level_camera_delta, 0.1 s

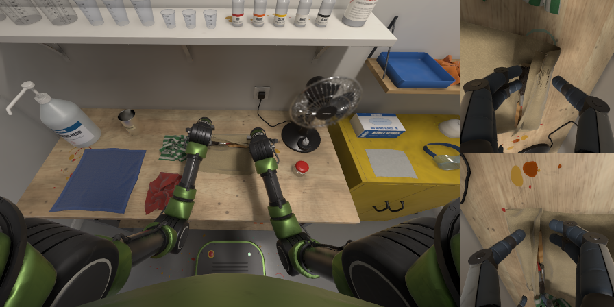R 116 706 491, 0 92 38, -6 38 -92, 34, tips 0 -26 145, 12 25 146, -12 25 147. L -109 703 537, 1 95 32, -3 -32 95, 44, tips 0 31 145, 12 -30 147, -12 -30 146. Base. Head 0 58. Camera 1677, 0 85 53, 100 0 0

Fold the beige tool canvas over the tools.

R495499474488500500501t500500500i500500500m500500500 L504500508489501500501t500500500i500500500m500500500 B500500500
